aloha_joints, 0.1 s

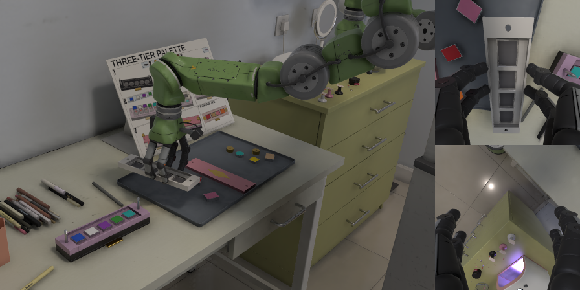R joints 10 -36 90 54 127 139 63, 435 -260 243, 0 0 -100, 60 80 0, 126, tips 18 -74 147, 18 74 147, -18 74 147, -18 -74 147. L joints 33 -21 67 41 32 -104 -68, 408 411 82, 0 1 -100, -38 92 1, 50, tips 18 32 146, 18 -34 146, -18 -33 146, -18 33 146. Torso joints 800. Base. Camera -503 1012 695, 69 -57 -44, -61 -79 6
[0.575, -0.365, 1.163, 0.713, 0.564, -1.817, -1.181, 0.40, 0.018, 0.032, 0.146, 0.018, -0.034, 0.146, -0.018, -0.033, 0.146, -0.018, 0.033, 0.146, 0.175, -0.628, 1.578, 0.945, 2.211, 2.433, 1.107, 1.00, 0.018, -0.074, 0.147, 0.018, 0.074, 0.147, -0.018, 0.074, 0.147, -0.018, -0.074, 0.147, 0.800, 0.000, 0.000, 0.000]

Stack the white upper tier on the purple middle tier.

[0.621, -0.346, 1.192, 0.681, 0.584, -1.848, -1.048, 0.28, 0.018, 0.015, 0.142, 0.018, -0.008, 0.139, -0.018, -0.009, 0.139, -0.018, 0.008, 0.139, 0.175, -0.627, 1.578, 0.945, 2.211, 2.433, 1.108, 1.00, 0.018, -0.074, 0.147, 0.018, 0.074, 0.147, -0.018, 0.074, 0.147, -0.018, -0.074, 0.147, 0.800, 0.000, 0.000, 0.000]
